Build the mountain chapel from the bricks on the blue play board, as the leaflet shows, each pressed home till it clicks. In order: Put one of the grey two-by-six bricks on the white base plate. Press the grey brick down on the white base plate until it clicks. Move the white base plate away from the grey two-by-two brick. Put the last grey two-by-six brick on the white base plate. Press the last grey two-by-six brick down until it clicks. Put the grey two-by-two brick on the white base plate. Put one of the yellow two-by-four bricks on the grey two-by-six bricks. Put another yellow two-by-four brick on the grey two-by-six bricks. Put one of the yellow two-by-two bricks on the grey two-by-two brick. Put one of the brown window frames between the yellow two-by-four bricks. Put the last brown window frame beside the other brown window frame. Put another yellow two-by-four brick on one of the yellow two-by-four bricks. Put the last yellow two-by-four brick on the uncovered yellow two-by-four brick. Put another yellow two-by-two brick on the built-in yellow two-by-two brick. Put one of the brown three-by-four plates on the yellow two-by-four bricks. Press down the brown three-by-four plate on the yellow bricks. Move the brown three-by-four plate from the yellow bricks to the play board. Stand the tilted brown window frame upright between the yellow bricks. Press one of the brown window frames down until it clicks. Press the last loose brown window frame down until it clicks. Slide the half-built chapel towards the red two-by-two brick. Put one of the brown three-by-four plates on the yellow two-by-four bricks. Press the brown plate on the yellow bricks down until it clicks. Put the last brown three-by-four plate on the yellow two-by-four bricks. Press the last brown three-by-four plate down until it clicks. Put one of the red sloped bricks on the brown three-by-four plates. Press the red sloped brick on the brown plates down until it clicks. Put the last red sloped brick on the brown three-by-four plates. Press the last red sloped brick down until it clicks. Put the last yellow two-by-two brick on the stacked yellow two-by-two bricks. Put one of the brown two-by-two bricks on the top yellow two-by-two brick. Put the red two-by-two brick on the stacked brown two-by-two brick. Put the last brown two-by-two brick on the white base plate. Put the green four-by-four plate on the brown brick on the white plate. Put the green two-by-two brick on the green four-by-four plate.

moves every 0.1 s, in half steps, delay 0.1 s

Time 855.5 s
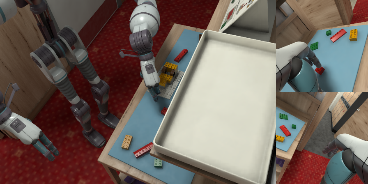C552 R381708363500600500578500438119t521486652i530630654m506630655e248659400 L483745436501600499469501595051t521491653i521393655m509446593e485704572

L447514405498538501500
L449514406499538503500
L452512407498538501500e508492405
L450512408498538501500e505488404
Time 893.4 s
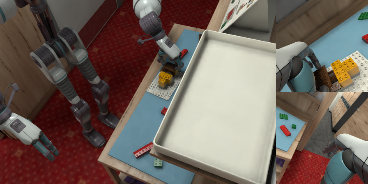C552 R381709363500600500578500438119t521486652i530630654m506630655e248659400 L512747481500600498415501553033t523479638i524406640m509444579e474696612

L499504498t500486498i502515495
L501504497t500489499i502512496m500500501
L502506499t500492499i501508497m500500502
L501506502t501495499i501505499m500501504
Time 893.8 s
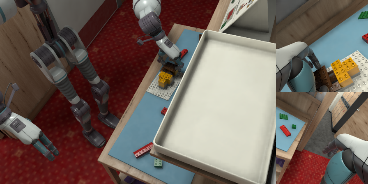C552 R381708363500600500578500438119t521486652i530630654m506630655e248659400 L512747481500600499415501553033t523479638i524406639m509444580e475697611

hold
L498508501t500495499m500501504
L497508499
L499510498502500499500t500496500i500504500m500500503
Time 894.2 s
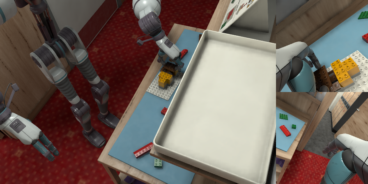C552 R381708363500600500578500438119t521486652i530630654m506630655e248659400 L512747481500600499415501553033t523479638i524406640m509446584e474697611

L499512498
L500514500
hold
hold
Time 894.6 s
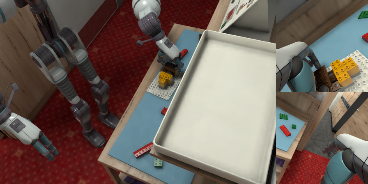C552 R381708363500600500578500438119t521486652i530630654m506630655e248659400 L512748481501600499415501553033t523479637i523405640m508446587e474697611

L500510500502500495500
L500506500504500490500
L498506501505500491500m500500501
L498506501502500495500
